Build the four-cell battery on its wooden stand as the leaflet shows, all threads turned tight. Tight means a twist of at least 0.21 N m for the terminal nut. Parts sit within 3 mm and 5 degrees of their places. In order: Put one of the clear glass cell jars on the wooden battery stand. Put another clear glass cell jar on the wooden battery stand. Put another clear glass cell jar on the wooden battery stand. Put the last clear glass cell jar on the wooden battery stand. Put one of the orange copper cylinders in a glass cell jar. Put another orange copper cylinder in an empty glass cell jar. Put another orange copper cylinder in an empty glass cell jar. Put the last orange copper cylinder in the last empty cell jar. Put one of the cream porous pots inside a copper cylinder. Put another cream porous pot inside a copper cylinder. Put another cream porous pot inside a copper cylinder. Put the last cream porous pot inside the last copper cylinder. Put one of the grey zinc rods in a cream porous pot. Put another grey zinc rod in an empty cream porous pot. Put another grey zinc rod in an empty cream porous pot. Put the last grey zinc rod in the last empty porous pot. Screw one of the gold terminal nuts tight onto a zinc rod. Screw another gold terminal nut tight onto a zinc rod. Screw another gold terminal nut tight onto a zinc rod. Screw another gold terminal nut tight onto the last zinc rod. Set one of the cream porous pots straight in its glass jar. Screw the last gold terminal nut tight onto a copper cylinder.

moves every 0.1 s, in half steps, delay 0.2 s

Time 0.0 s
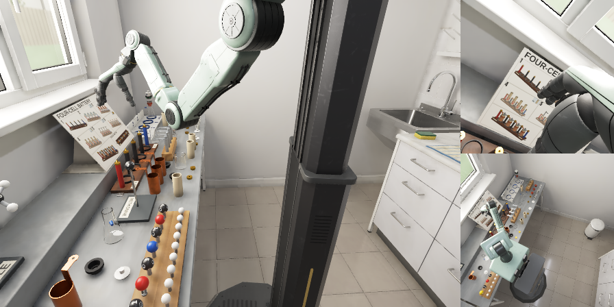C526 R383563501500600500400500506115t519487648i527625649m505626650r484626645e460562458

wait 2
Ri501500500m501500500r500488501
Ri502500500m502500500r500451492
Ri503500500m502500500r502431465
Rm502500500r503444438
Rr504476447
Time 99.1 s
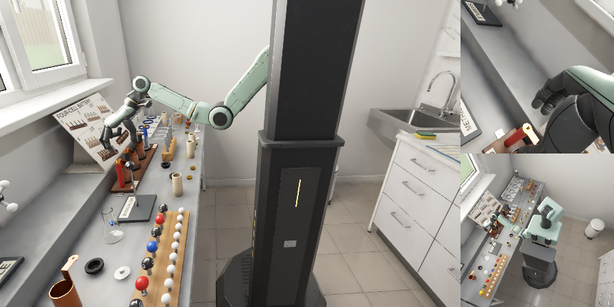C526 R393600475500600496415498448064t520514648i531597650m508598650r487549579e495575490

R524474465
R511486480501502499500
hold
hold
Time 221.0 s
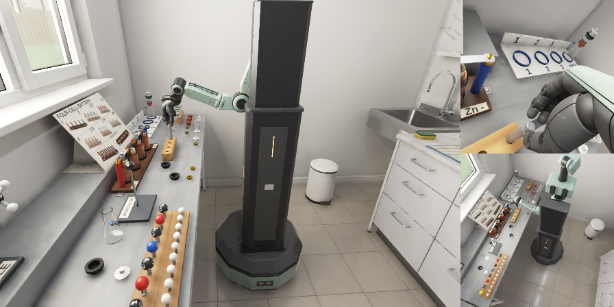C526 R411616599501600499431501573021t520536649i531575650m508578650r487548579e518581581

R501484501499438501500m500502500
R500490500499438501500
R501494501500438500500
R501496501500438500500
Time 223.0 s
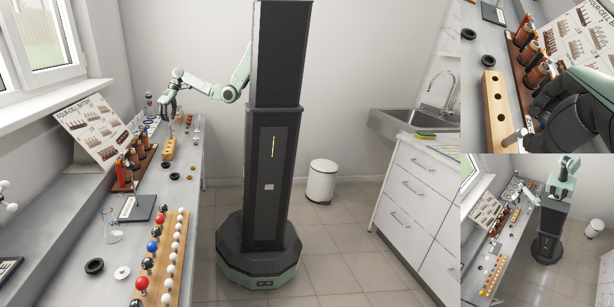C526 R411611600500600500442500418027t520533649i530579650m508579650r487548579e503573599

R500512500501504499500
R500524500500506500500
R500534500500510500500
R500536500
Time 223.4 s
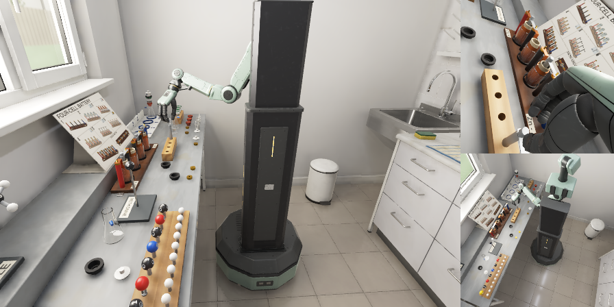C526 R411613600501600501440501420027t520533649i530579650m508579650r487548579e504574598

R500530500t500503500i500497500m500498500
R500522500t500506500i500494500m500494500
R500516500i500494500
Rt500505500i500493500m500494500
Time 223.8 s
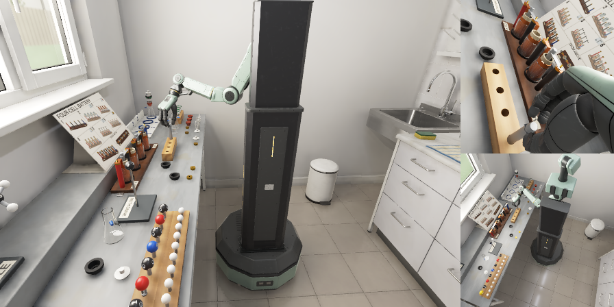C526 R411620600501600501438501422021t520536649i530576650m508577650r487548579e506575597

Rt500504500i500494500m500494500
Rt500504500i500493500m500494500
Rt500505500i500493500m500494500
Rt500502499i500498499m500498499
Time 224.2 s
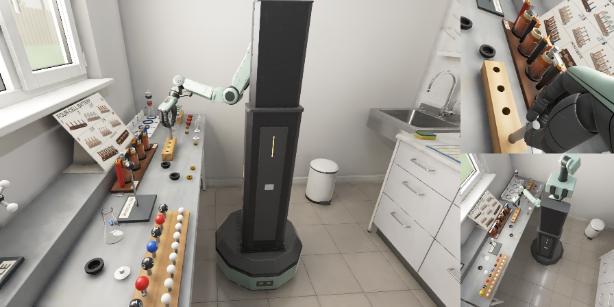C526 R411621600501600501438501422009t520541649i530569651m509570651r487548579e506575597

Rt500508498i499497498m499496498r500500499
Rt501514495i499495497m499494496r500500496
Rt501517494i499493497m499492496
Rr500500496
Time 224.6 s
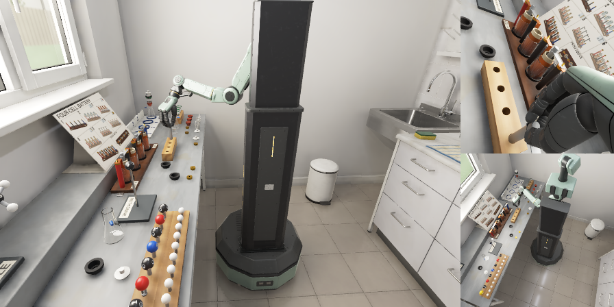C526 R411621600501600501438501422006t520542649i531567650m508568650r487549578e506575597

Rt501515495i498493498m500491496r500500497
Rr500500497
R500490500r500501497
R500476500
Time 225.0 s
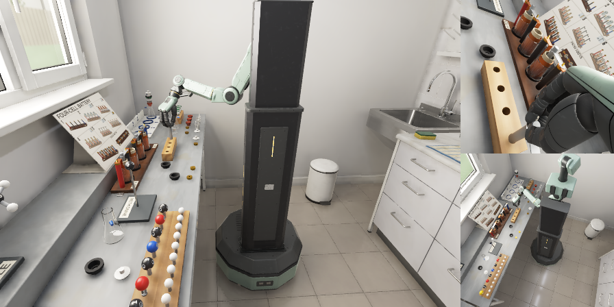C526 R411621600501600501438501422005t520543648i531566650m508569650r487549573e506575597

R500450500r500501497
R500428500
R499414496r500501497
R496410487
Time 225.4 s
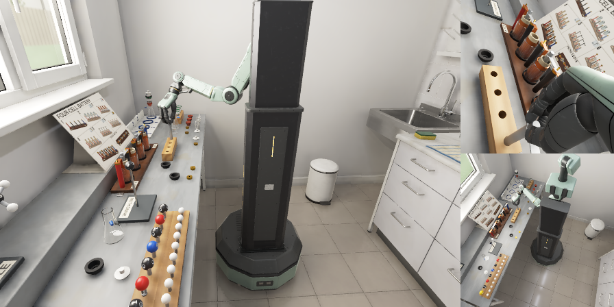C526 R411612600500600501438501422005t520543648i531566650m508569650r487550569e504574598

R487424467
R479444445500498497500r499501499
R472462424500496497500
R465470411500496500500
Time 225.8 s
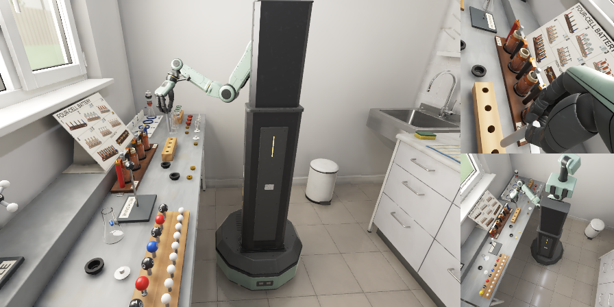C526 R409596593501600501438501422005t520543648i531566650m508569650r486551567e499571597

R465476405500496500500
R465476405499496501500
R465476405499496501500
R465476408499496501500
